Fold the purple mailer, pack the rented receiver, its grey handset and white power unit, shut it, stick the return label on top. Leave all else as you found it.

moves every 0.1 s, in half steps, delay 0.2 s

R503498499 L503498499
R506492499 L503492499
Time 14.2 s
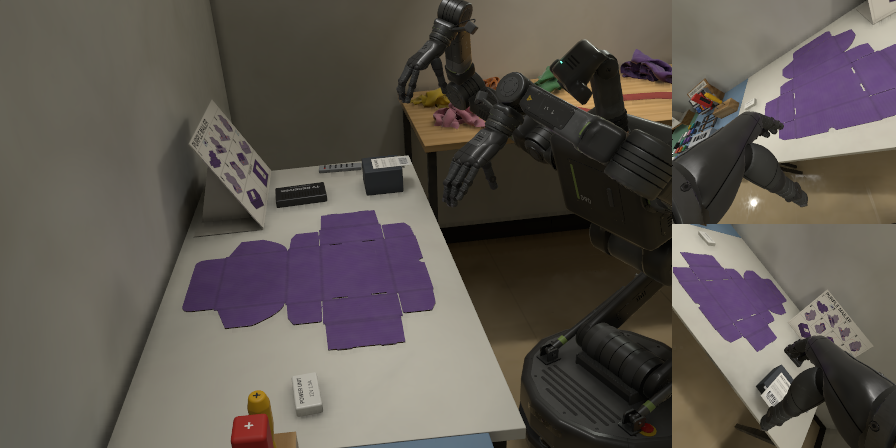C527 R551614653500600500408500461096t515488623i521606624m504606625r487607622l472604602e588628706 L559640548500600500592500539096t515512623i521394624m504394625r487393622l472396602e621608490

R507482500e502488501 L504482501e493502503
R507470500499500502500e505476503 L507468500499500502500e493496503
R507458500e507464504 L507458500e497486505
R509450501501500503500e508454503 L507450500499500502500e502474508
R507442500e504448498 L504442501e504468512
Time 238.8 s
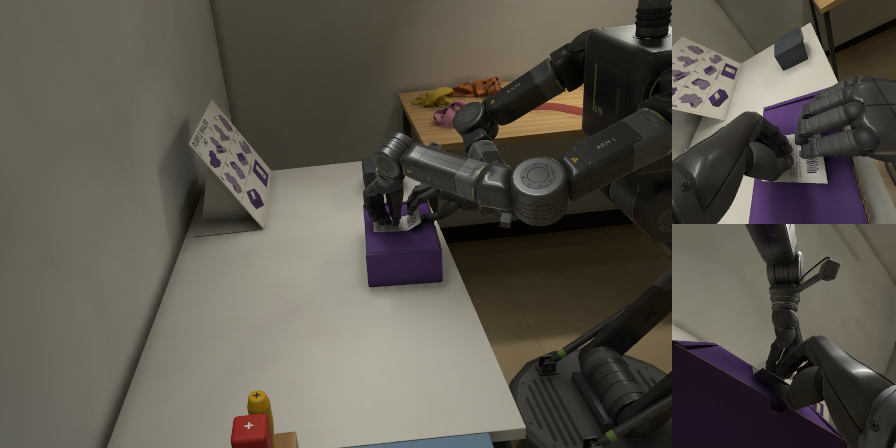C527 R531661568413550502450413501013t515533623i521561625m505561625r487562621l473562610e582635643 L519663569511599498535494407002t515461624i521444625m504445624r488442622l473440609e579619498

R502498501 Lm500492504
R502496501
R504492501t499496501 Li500493502
R507490500 Lm499491504
R514488500t499498501 Li500492501
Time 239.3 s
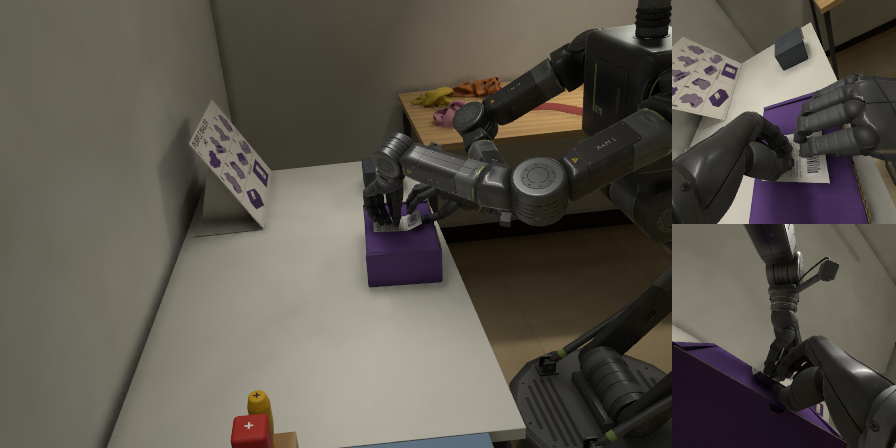C527 R531660568413550502450413501018t515529624i521562625m504562625r487563621l472565610e582635643 L519663568511599498535494407004t514464625i521444625m504444625r487442622l473440609e579619498

R532490500t499501500 Lm499490504
R546490500e514522505
R555490501t498505499e524534507 L503518495m499489505
R550484519t499505499e534536528 Li500495502r501499500
R539480550t500505499e544528561 Lm499488506
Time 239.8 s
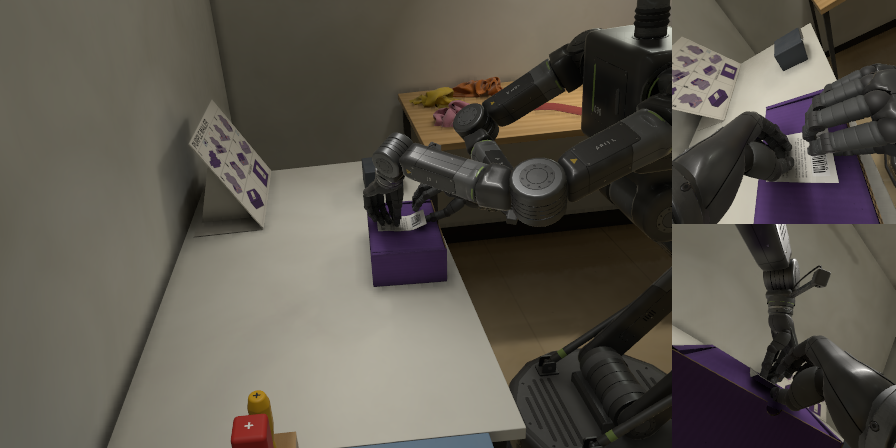C527 R537659569413550502450413501020t515527625i521562625m504562625r487563621l472565610e584638644 L519663569511599498535494406005t515464625i521441625m504445624r487443621l473440609e579620498

R510482574502502494500e540512580 Li500497502
R489488577503504485500e525492574 Lm499489505
R470494562506508477500e508478553 Li501498501r499500500
R459500547508510470500e495472533 Li501498501m500488505
R454502536509512465500e490472518
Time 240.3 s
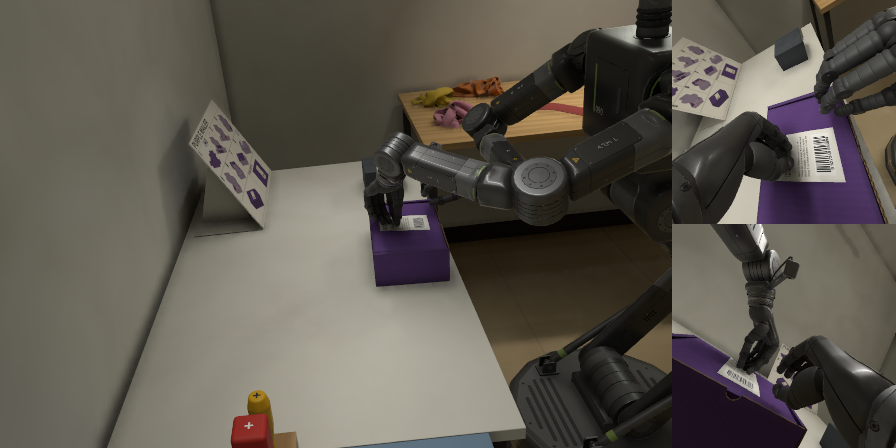C527 R541655582417555504445417501016t515531624i521562625m504562625r487563621l472565610e591641657 L519662569511599498535495407006t515464625i521441626m504444625r488442621l473440609e579620498

R454506532509512462500e488474511 Li500498500m500487505
R463514523506510470500e489482505 Li500499500
R478524514505506482500
R491532506503502492500 Lm499486506
R497538501 Li499500500
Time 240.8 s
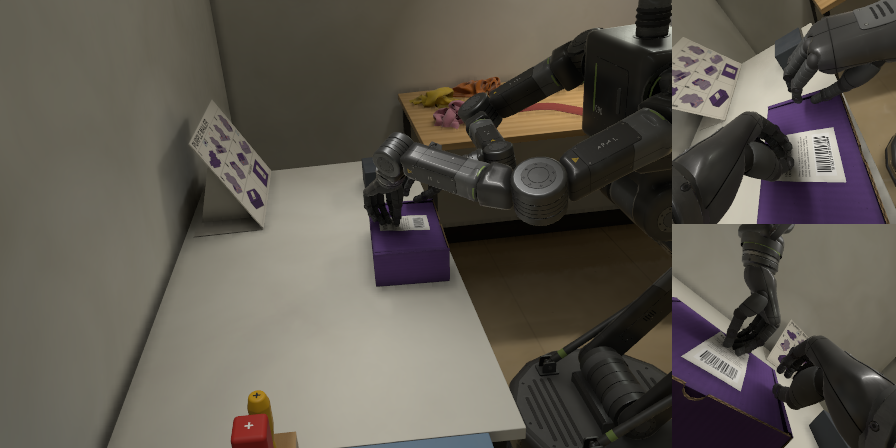C527 R532658590435575515425434502016t515531624i521562625m504562625r487563621l472565610e589635662 L519662569511599498535495407006t515464625i521441626m504444625r487442621l473440609e579619498

R498532499
Rt501495501 Lm499486506
R496516502t502490503 Li500501500m499486506
Rt502486504 Li500502499
Rt503484505
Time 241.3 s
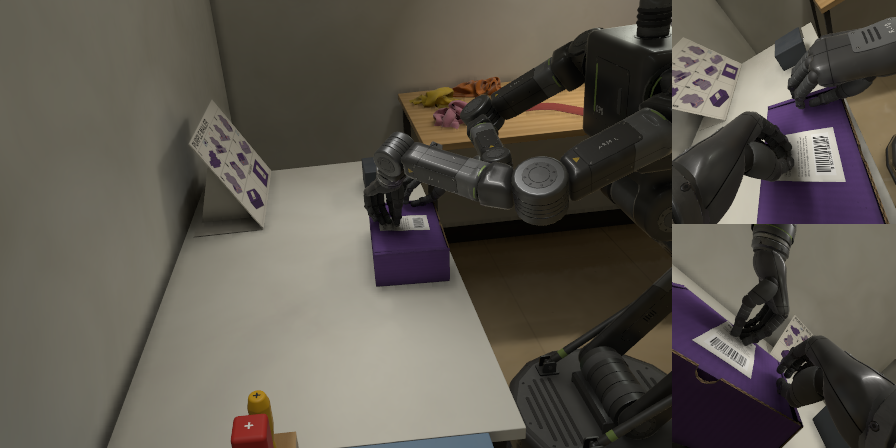C527 R532663591436575515424435502006t514541621i521562625m504562625r487563621l472565610e590637662 L519662569510599498535495407006t515464625i521441626m504443625r487442621l473440609e579619498

Rt503482505 L499520497m499485506
Rt503480505 L491518503
Rt503478505 L482516505498498496500
Rt504477505 L480512487
Rt504475505 L489508463m499482507
Rt504474505 L511500462
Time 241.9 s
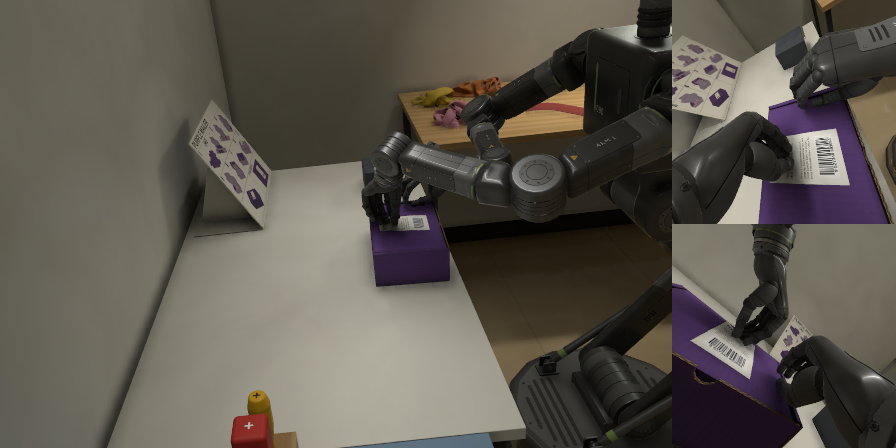C527 R532663591436575515424435502007t514540622i521562625m504562625r487563621l472565610e590637662 L518663569511599498536494407004t515464625i521443625m504445624r487442621l473440609e579619500

Rt503472505 L532498474
Rt503471504 L537512489m500495503
Rt504470504 L531526497m501501501
Rt504469504 L535530505m501504500
Rt505469503 L548530511m501505499
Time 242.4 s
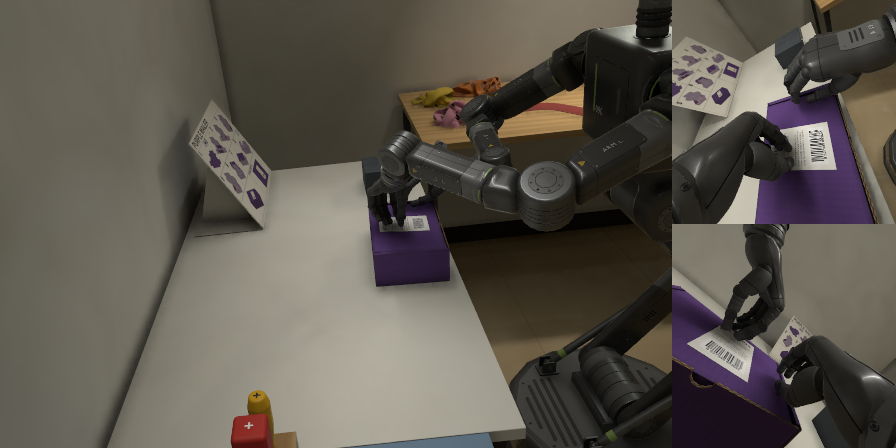C527 R532662591436575515424435502010t514537623i521562625m504562625r487563621l472565610e590637662 L522661565510599498536495407012t515464625i521443625m503430630r487442621l473440609e581620493

Rt505468503 L552526523m501505499
Rt505467503 L548522532m501502500
Rt505467503 L549518528
Rt505467503 L553516514
Rt506466503 L545514487m500493504e515506467
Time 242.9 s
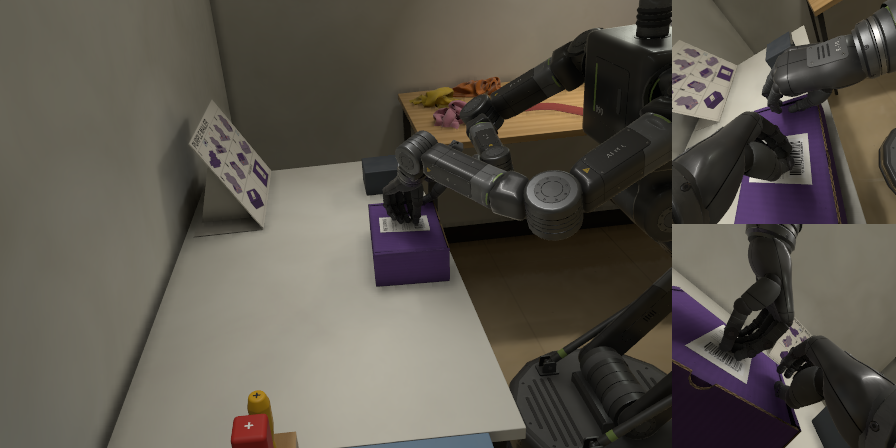C527 R531662591435575515424434502011t514535623i521562625m504562625r487563621l472565610e590636662 L531663570510599498536494407004t515464625i521443625m504446624r487442621l473440609e583623490

L531510465m500492505
Rt506465503 L517492456i501499501
L509474458m499494504
Rt505465502 L502476472
Rt506465502 L498484489i500501500m500502499
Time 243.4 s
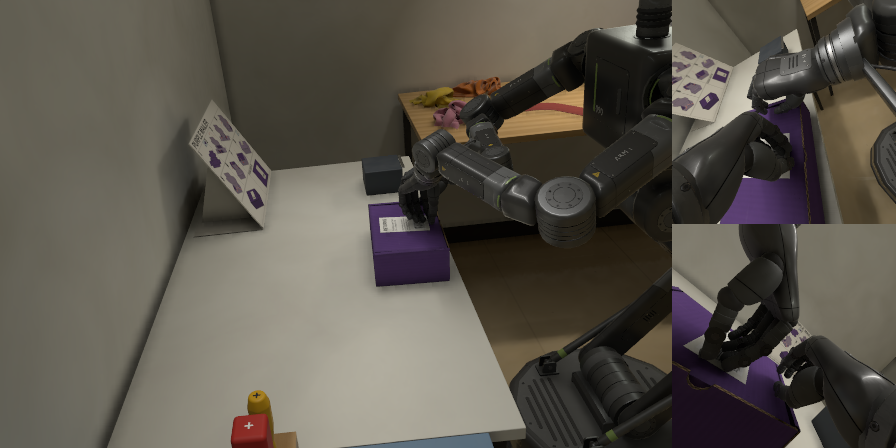C527 R531662591435575515425434502012t515535623i521562625m504562625r487563621l472565610e590636662 L540661565511599497536493407008t515464625i521442626m504439628r487442621l473440609e587623482

Rt506465502 L498498499499500497500m500504497
Rt506465502 Lm500504497
hold
Rt506464502
hold
